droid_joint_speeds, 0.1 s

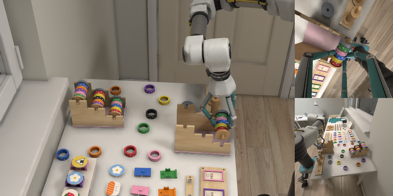R joints 73 53 -84 126 -96 89 89, 309 -132 100, -17 5 -98, -94 29 17, 30, tips 0 -36 198, 13 8 198, -10 9 197. Torso joints 324. Base. Camera 712 891 1115, -10 -76 -64, -99 15 -2

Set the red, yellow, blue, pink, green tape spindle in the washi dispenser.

[-0.05, 0.00, -0.02, -0.03, -0.06, -0.04, -0.03, 0.91, 0.000, 0.000, 0.000, 0.000, 0.000, 0.000, 0.000, 0.000, 0.000, 0.000, 0.000, 0.000, 0.00]
